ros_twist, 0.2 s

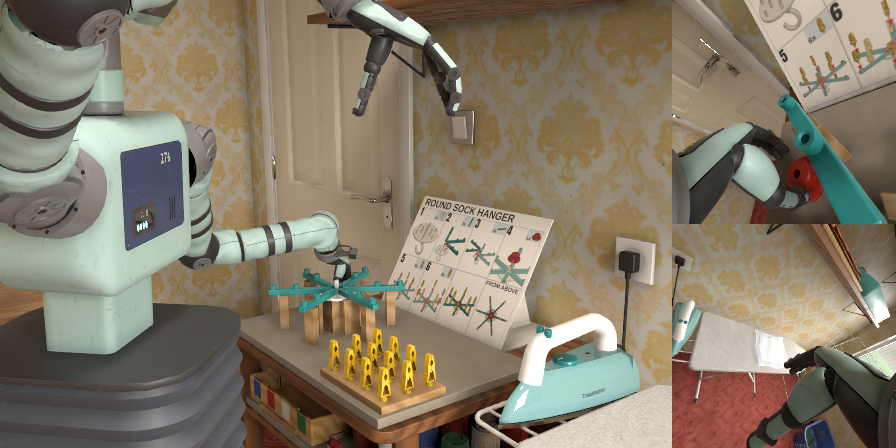R 453 -146 538, 0 0 -100, 100 0 0, 81, tips 13 -10 103, 18 89 104, 3 90 105. L 204 697 59, 0 0 -100, -13 -99 0, 48, tips 12 -9 104, 18 -70 105, 3 -69 105. Base. Camera 534 -905 567, -20 96 -20, 98 20 -3

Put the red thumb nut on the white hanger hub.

right_twist: {linear: {x: 0.000, y: 0.000, z: 0.000}, angular: {x: 0.00, y: 0.00, z: 0.00}}
right_gripper: {position: 0.081}
right_thumb: {thumb_x: 0.000, thumb_y: 0.000, thumb_z: 0.000}
right_index: {index_x: 0.000, index_y: 0.000, index_z: 0.000}
right_middle: {middle_x: 0.000, middle_y: 0.000, middle_z: 0.000}
left_twist: {linear: {x: 0.000, y: -0.003, z: -0.015}, angular: {x: 0.00, y: 0.00, z: 0.00}}
left_gripper: {position: 0.048}
left_thumb: {thumb_x: 0.000, thumb_y: 0.000, thumb_z: 0.000}
left_index: {index_x: 0.000, index_y: 0.000, index_z: 0.000}
left_middle: {middle_x: 0.000, middle_y: 0.000, middle_z: 0.000}
cmd_vel: {linear: {x: 0.000, y: 0.000}, angular: {z: 0.00}}
